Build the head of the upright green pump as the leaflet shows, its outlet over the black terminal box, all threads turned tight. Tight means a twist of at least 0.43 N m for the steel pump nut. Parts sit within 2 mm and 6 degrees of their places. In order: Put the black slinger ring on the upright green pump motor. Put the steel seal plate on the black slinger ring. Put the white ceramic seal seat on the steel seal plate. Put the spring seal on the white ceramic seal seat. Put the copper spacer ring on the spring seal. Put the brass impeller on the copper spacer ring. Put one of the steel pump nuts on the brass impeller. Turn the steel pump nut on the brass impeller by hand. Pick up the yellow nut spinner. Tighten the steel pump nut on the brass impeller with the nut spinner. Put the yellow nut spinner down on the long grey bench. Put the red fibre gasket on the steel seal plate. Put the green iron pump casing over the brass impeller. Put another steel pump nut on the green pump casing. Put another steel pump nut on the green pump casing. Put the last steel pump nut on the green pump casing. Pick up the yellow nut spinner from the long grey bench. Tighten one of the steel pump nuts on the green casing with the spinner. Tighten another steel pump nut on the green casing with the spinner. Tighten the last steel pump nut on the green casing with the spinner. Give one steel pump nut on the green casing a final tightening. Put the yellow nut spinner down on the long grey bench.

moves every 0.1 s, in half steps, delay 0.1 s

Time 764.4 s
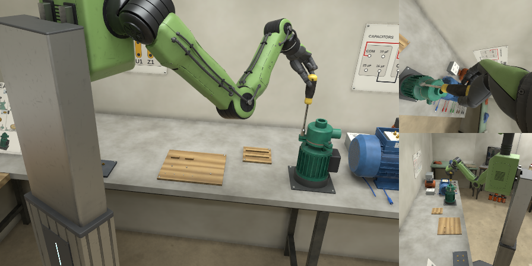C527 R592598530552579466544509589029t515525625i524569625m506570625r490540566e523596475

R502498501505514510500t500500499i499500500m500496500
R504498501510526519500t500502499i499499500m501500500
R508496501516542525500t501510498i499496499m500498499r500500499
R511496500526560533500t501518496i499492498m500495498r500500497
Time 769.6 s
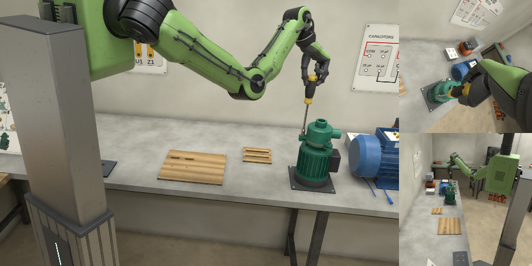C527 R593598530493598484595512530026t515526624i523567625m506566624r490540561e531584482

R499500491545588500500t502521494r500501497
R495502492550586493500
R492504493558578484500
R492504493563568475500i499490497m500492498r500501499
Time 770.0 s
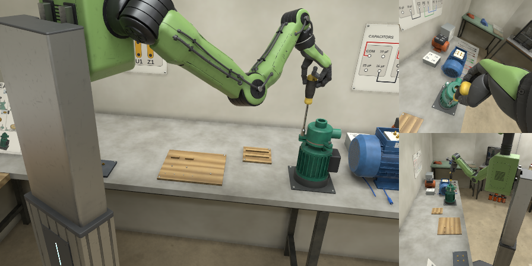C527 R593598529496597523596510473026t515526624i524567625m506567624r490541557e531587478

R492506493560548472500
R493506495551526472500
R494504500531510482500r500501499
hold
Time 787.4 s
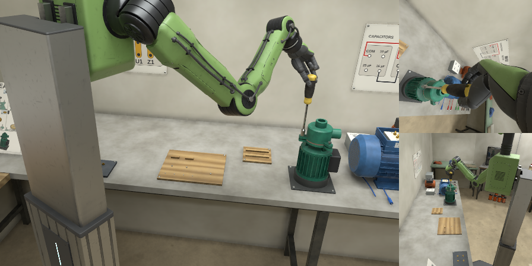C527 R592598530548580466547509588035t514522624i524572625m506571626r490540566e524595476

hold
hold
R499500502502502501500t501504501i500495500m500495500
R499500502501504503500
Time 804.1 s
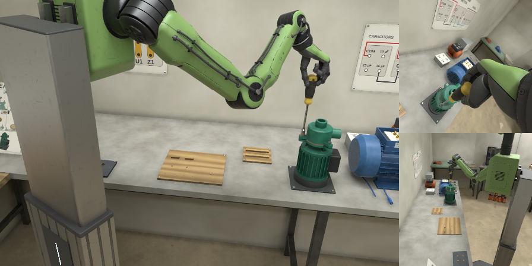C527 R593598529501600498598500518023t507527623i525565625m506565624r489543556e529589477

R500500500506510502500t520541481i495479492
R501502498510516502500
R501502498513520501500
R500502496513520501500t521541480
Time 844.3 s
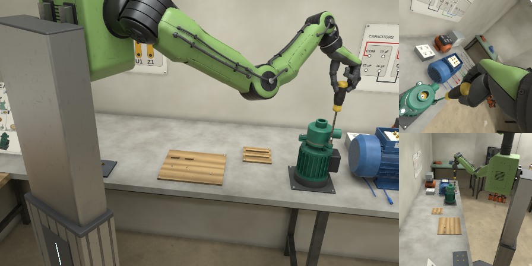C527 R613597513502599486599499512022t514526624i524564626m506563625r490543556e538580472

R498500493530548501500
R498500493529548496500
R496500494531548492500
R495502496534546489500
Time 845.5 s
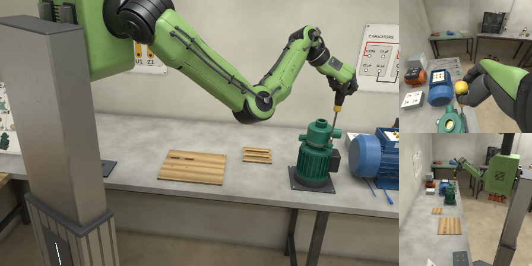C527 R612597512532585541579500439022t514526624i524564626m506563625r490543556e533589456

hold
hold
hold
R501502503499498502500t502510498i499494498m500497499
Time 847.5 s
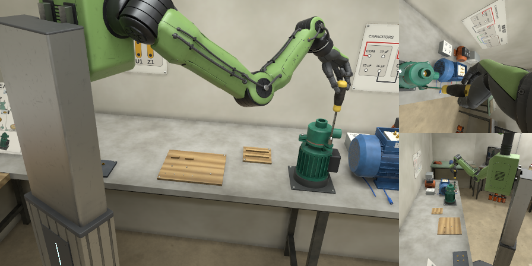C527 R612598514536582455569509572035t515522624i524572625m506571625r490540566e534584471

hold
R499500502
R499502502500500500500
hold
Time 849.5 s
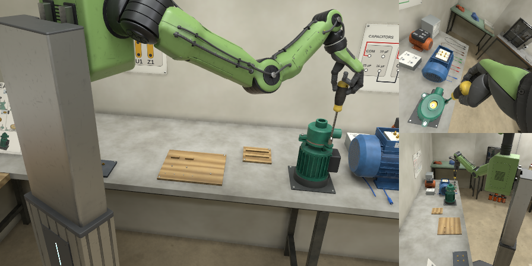C527 R613598513494599514592511462025t514527624i524569626m506565624r490540559e539576474

R490504494554568459500t503517495i498489497m500494498
R490504494551546455500t502514497i498491498m500496499r500501499
R491504495543524461500t502516496i498490498m500495499
R494502498525508475500t503517495i498489497m500494498r500501499
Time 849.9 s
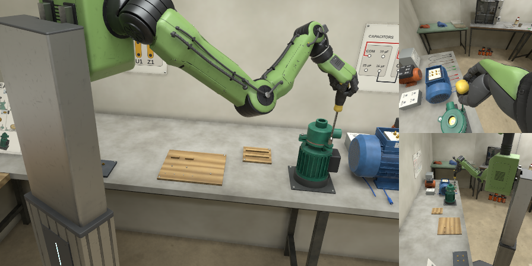C527 R612598512532584544572509431025t515527624i524569626m506565624r490542557e534587462

R497502501510502491500t502513497i499490498m500495499r500501499
hold
R500500506
Rt503514497i498490497
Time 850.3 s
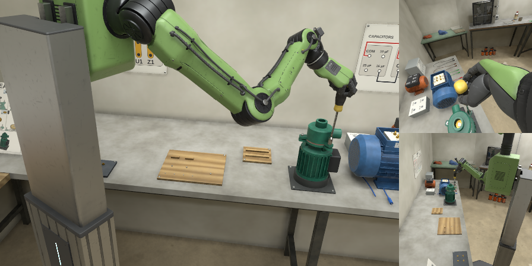C527 R612598513538578549571509430025t514527624i525569626m506565625r490543556e532590455

R500500500499500502500t501507498i499495498m500498499
R502500501497500503500t500501500i500501500m500501500
R503498503490498509500t500499500i500502500m500502500
R504496506482494519500t500497500i500503500m500503500
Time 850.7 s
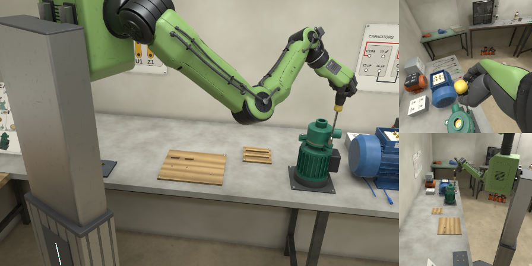C527 R612598513537580548571509430027t514526624i525570626m506566624r490543556e532590456

R506496507470484529500t500496500i500503500m500504500
R510494508457466539500
R510494508451444539500t501499500r500498504
R507494509449422534500i499500500r500498505
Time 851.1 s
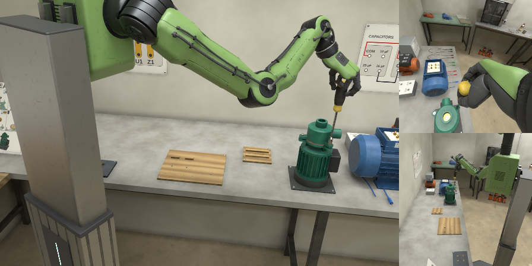C527 R613598514510595530580510441035t514522624i525573626m506570624r490543556e536583467

R503498508448408523500i499499500m500501501r500498506
R501498509450400513500r500499505
R498502510450398502500r500500504
R496502511451398494500i500499499r500500503
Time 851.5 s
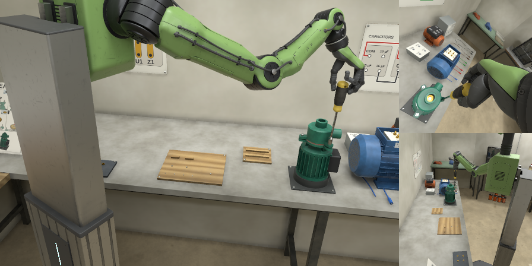C527 R613597514488599491599512498035t515522624i524572626m506571625r490540563e540574476

R492502510451400483500r500500502
R488504508451402473500
R487504506455414468500r500500501
R488504504465434469500
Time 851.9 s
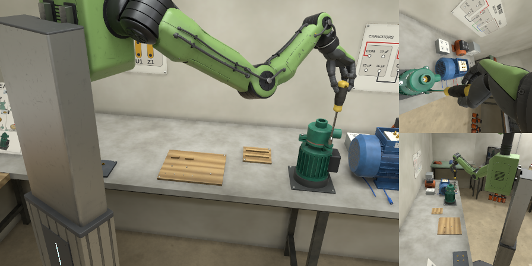C527 R613598515522588458579509561034t515522624i524571625m506571625r490540565e537580475

R491502501478460479500
R496502500491482490500
hold
hold
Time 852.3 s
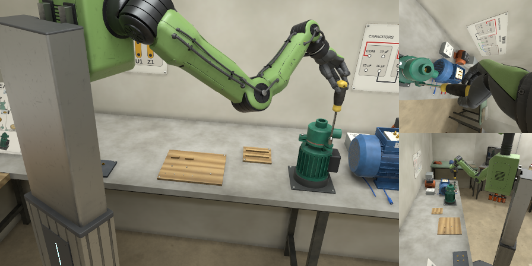C527 R612598515544578455563509577034t515522624i524571625m506571625r490540566e533587469

hold
R500500500501502503500t500505500i500496500m500495500
R500500500501504503500
R502498501504508506500t500501500i500496500m501495500
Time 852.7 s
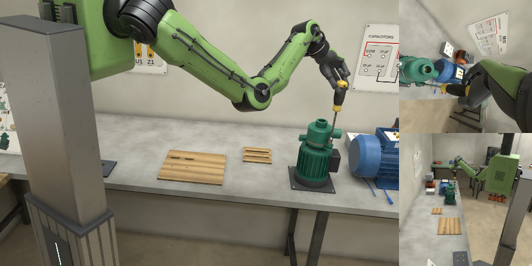C527 R612598515543578455563510577031t515524624i524570625m506569626r490540566e533587469

R502498501507514509500t500502500i499500500m500499500
R504498500515528516500t501510498i499497499m500497498r500500499
R507498498522542521500t501519495i499494498m500494497r500500497
R510496495533560526500t502522494i499490498m500491497
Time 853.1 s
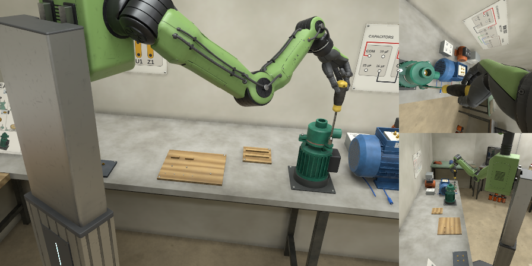C527 R612598515525587457576510564028t515525624i523570625m506567625r490540565e535582473

R510496495539576526500t502520494m500491497r500500497
R509498493543586521500m499490497r500500497
R506498490544590513500i499490497
R504498489544590504500m500491497r500500497
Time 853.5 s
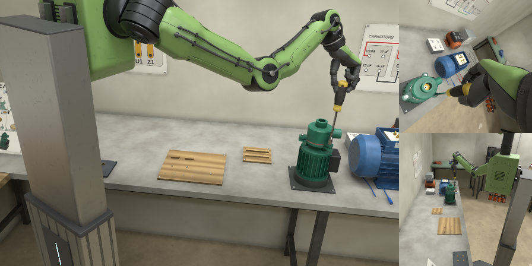C527 R613598514491598481598511515026t515527624i524569625m505566625r490540561e539574477

R502500490544590497500
R497500492544590491500r500501497
R494502493547588484500
R491504495552580471500
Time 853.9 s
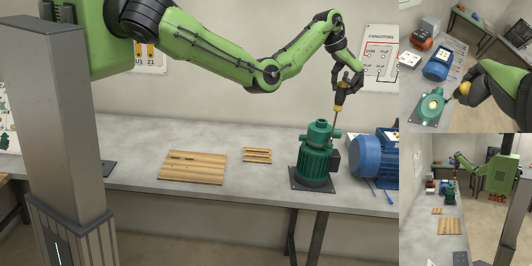C527 R613598513494599514592511462026t515526624i524568625m506566624r490541558e539576474

R490504494554568459500r500501499
R490506494551546457500
R491506495543524461500
R496504500526508476500t504519495r500501499
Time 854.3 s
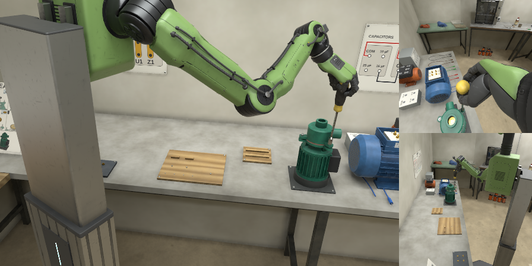C527 R612598512531585543572509431026t514527624i524568625m506567625r490542557e534587462

hold
R502502507503500499500
Rt503513497i499494499m500494499
hold
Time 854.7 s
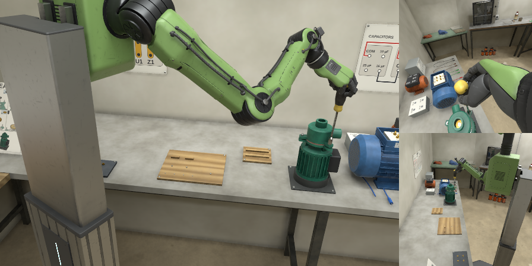C527 R612598513538578549571509430026t514526624i524568625m506567625r490543556e532590456

Rt502509498i499495499m500495499
R502502501499500504500t500502499i500498499m500499499
R503500503493498508500t500499500i500501500m500501500
R504498506485496518500t500498500i500502500m500503500
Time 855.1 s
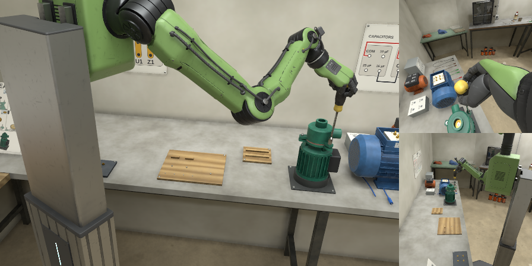C527 R612598512537580548571509430028t514525624i525569625m506567625r490543556e532590456

R506496507475488527500t500498500i500502500
R509494510463472535500
R510494508453452540500m500501500r500500501
R510494508448428536500t501499500i499500500m500501500r500498505
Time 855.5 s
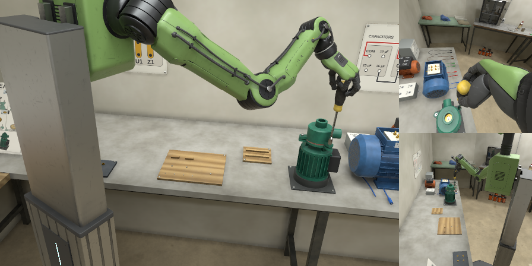C527 R613598514513594533578510439032t514523624i525571625m506570625r490543556e536584466

R505496508447410527500r500498506
R501498509449402515500m500501500r500498506
R498500510451398505500r500499504
R496502511450398496500r500500503
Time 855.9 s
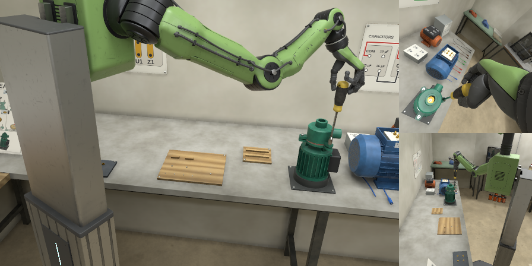C527 R613597514488599494599511493034t515522624i524571625m506571625r490540563e540574476

R491502512451400488500r500500502
R488504508449402476500r500500502
R489504506452410469500
R488504504463430469500
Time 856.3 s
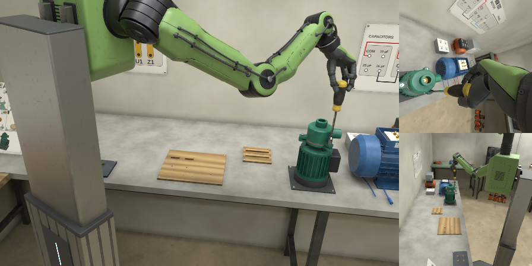C527 R612598514518590459582510557034t515522624i524571625m506571625r490540565e537579475

R490502503473452475500
R496502500486476486500
hold
R501500503500500500500
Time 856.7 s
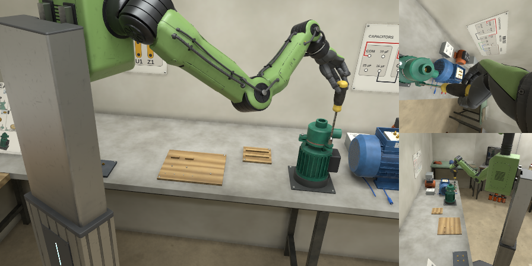C527 R612598514543578455563510577034t515522624i524571625m506571625r490540566e533587469

R499500502
Rt500503500i500497500m500497500
R498500499502502501500t500504500i500496500m500496500
R500500500501504503500i500496500m500496500
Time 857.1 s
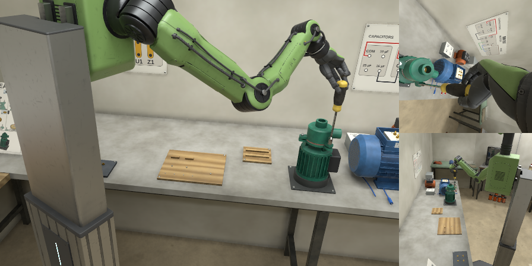C527 R612598515543578455563509577030t515524624i524570625m506569625r490540566e533587469

R502500501504508506500t500499500i500501500m500496500
R504500501507514509500m500496500
R504498500513526516500m500496500
R507496498522542521500m500496500
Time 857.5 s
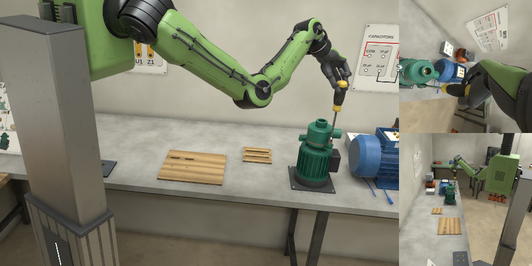C527 R612598515532583455570510570030t514522624i524570625m506564625r490540566e534584472

R510496495533562526500t501502500i500499500m500501500
R511496494539576526500t501510498i500496499m500498499r500500499
R509498493543584521500t501515497i499493499m500495498r500500497
R505498491544590513500t501514497i499493499m500493498
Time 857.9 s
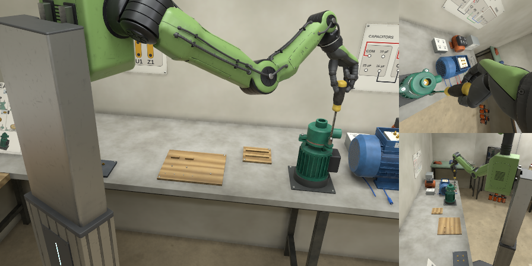C527 R613598514501595469592511537025t515526624i524568625m506564625r490540565e538577476

R502498488544592504500t501513497i499494499m499492497r500500497
R501498487544592497500t501514496i499494498r500500497
R497500490545590489500t501515496
R495500492546588481500t501517495i500492498m500491497r500500497
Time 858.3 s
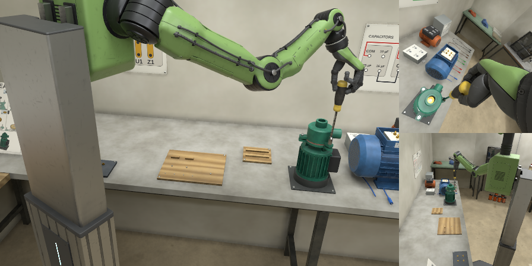C527 R613598514490599505596511476023t515527624i523567625m506563624r490540561e540575475

R492502493550580470500t501518495
R490504494554568461500t502519494r500501497
R489506496551546457500t502519495m500490497
R491508495543524461500t503519495r500501498
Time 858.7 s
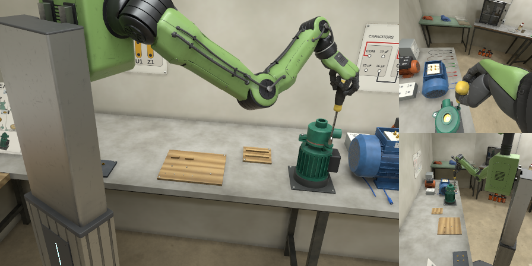C527 R612598513523590538574509433022t514527624i524565625m506563624r490541558e536584466

R496506500526508476500
R499504504510502491500
Ri498493498r500501499
hold
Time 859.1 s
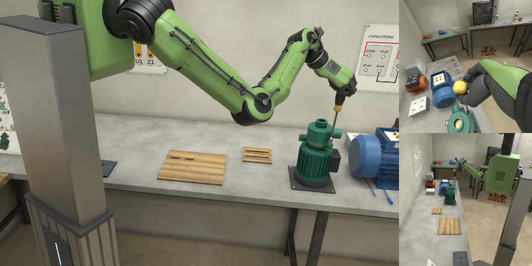C527 R612598512538578549571509430022t514528624i524565625m506563625r490542557e532590455

Rt503514496i499495498m500492497
R501502503499500504500t501505499i500498500m500497499
R503500503495498507500t500499500i501501500m500501500r500499501
R504500506485496516500t500498500i500502500m500502500
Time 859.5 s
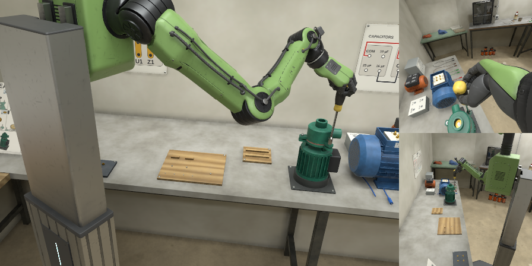C527 R612598513537579548571509430023t514527624i524566625m507564625r490542556e532590456

R506498507477490526500t500497500i500503500m500504500
R509496510464476533500t500496500i500504500m500504500
R510494508455456540500t500498500m500505500r500500501
R510494508448432536500t501499500m500504500r500499504
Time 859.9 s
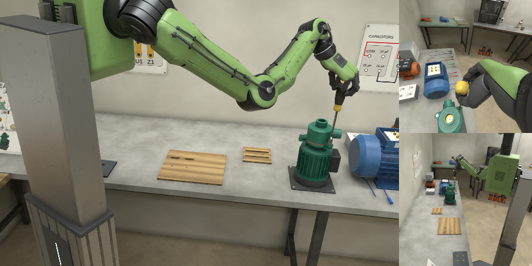C527 R613598514510595530580510441032t514523624i524570625m507569625r490541557e537581469

R505496508448414529500r500499505
R503498510449402517500r500499506
R500498511450398507500r500500505
R496500511451398498500
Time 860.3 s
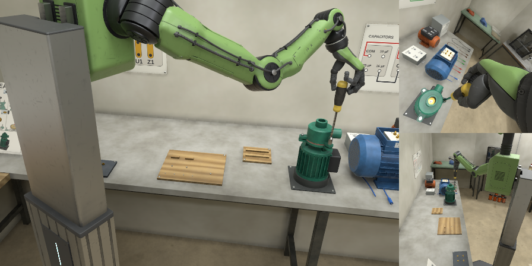C527 R613598514488599496599511490033t514523624i524571625m507571625r490540563e540575476

R492502510450400490500i499501500r500500502
R490504509448402478500
R487504506449406470500
R488504504459424467500
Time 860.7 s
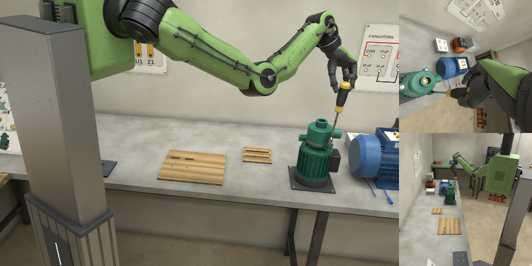C527 R613598514515591460583510554034t514523624i523571625m507571625r490540566e537579475

R490504503472446472500
R495502502485472484500
hold
hold
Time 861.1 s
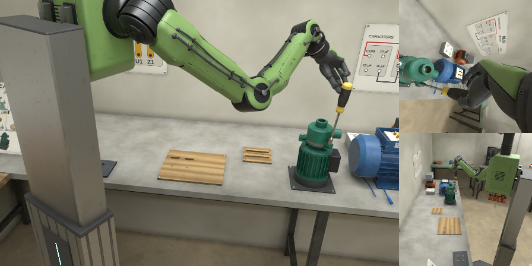C527 R612598515544578455563509577034t514523624i523572625m507571625r490540566e533587469

hold
Rt501501500i500499500m500498500
R498500499501504503500t501504500i500496500m500496500
R500498500504508506500m500496500
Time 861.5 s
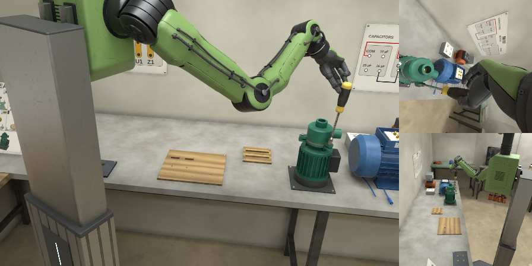C527 R612598515543578455563510577032t515523624i523571625m507570625r490540566e533587469

R502498501507514509500t500504500i500496500m500496500
R506498500515528516500t500503500i500496500m500496500
R507498498522542521500t500503500m500496500
R510496495533560526500t500503500i500496500m500495500
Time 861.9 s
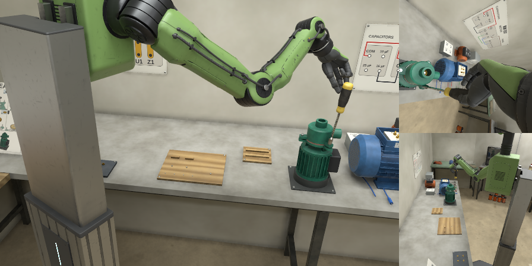C527 R612598515529585456573510567022t515528624i523566625m507565625r490540566e534584472

R511496494539576526500t500503500i500496500m500495500
R510496491543586521500t499503500i500496500m500495500
R505498491544588513500t499503500i500496500m500495500
R502498490544590504500t500503500i500496500m500501500
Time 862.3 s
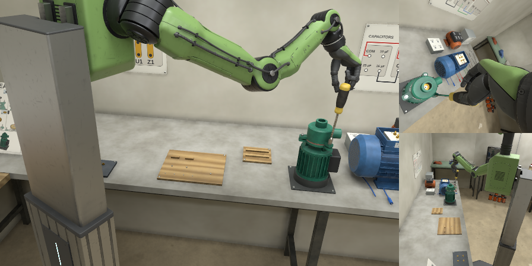C527 R613598514494597477597512522014t515531624i523561625m507559625r490540566e539575477

R500498489544592497500t500503500i500496500m500502500
R498500489545590489500t500504500i500496500
R495502490545588483500i500496500
R491502490550580470500t500504500i500496500
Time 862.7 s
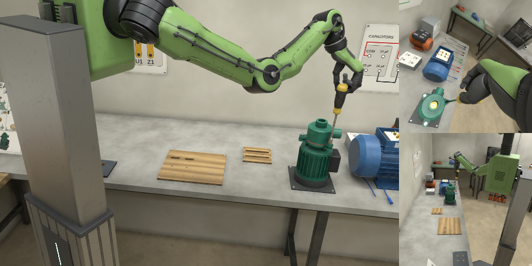C527 R613598514494599514592511462008t515535624i523556625m507560625r490540566e539576474

R489504489554568461500t500504500i500495500
R488510491551546457500
R490516494542524463500t500504500
R494520500526508476500t500504500
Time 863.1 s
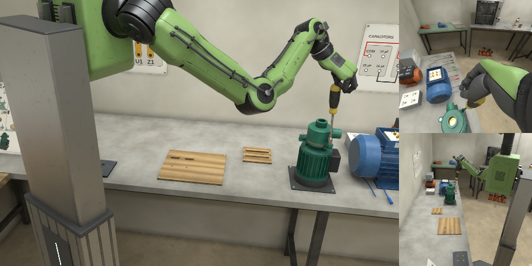C527 R612596513532584543572509431001t515539624i524551625m507560625r490540563e535586462

Rt499500500m500499500
R503504503t500507497i499495498m499495498r500500499
R499502504500500500500t501514494i498492497m499492497r500500497
Rt502518492i497490496m499491496
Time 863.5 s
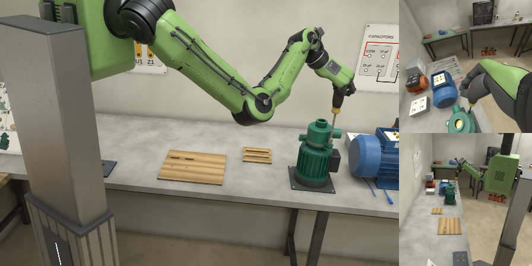C527 R613598513538578549571509430000t515542624i524550625m506559625r490540565e532590455

Rr500500497
Rt502511495i499495497m500496497
Rt501494500i501510501m500507500r500500501
Rt501474502i501526501m500521501
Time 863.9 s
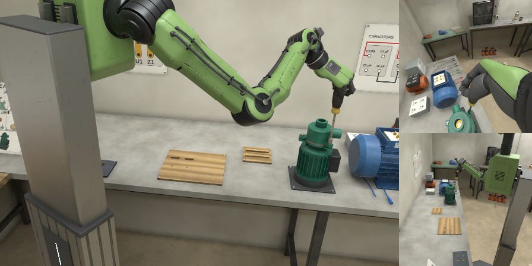C527 R612598513538578549571509430000t515544622i524552625m506558624r490541562e532590455

Rt500468502i501531501r500499503
Rt500474502i500522500m500520501r500499503
Rt500488500i499510499m500509500r500500502
Rm500504500
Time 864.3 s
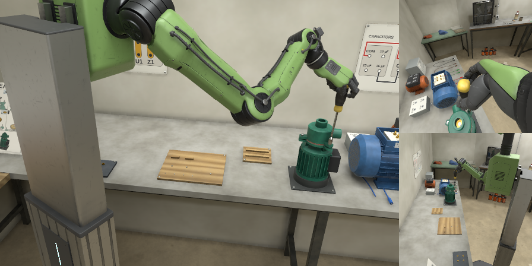C527 R612598513538578549571509430053t515513625i524581626m506581625r490540566e532590455

hold
hold
hold
hold
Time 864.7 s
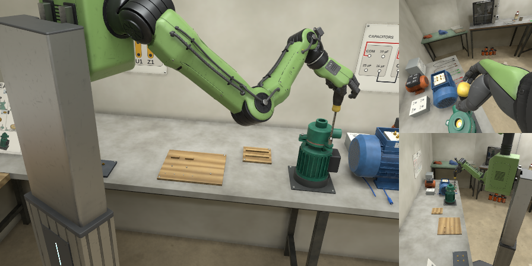C527 R612598513538578549571509430056t515512624i523582625m506583625r490540566e532590456

hold
R500498500497500501500
R502498501489496506500
R501496503480490514500
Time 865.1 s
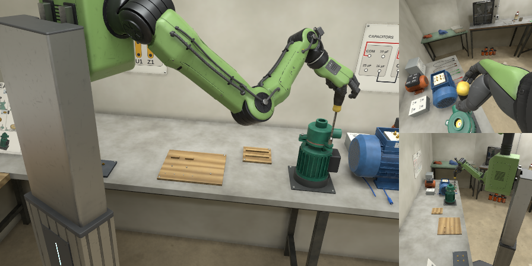C527 R612598513537579548571509430056t515512624i523582625m506583625r490540566e532590456

R501496503475486516500
R503496503475482514500
R503498503476480512500
R502498501476478512500
